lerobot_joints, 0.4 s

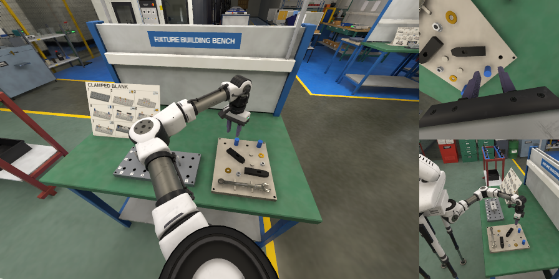R joints -44 95 81 94 -96 -99 160, 771 -30 106, -1 0 -100, 51 86 0, 39. Torso joints 633. Base. Head 8 44. Camera 251 11 549, 71 10 -70, 14 -99 0
{"j1.pos": -43.9, "j2.pos": 95.1, "j3.pos": 80.8, "j4.pos": 94.0, "j5.pos": -96.0, "j6.pos": -99.3, "j7.pos": 159.7, "grip.pos": 35, "t1.pos": 633.3, "forward.pos": 0.0, "left.pos": 0.0, "turn_left.pos": 0.0, "pan.pos": 8.0, "tilt.pos": 44.1}

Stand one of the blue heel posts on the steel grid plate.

{"j1.pos": -39.2, "j2.pos": 92.1, "j3.pos": 83.9, "j4.pos": 90.4, "j5.pos": -92.2, "j6.pos": -95.9, "j7.pos": 168.6, "grip.pos": 35, "t1.pos": 633.2, "forward.pos": 0.1, "left.pos": 0.0, "turn_left.pos": 0.0, "pan.pos": 8.0, "tilt.pos": 44.1}
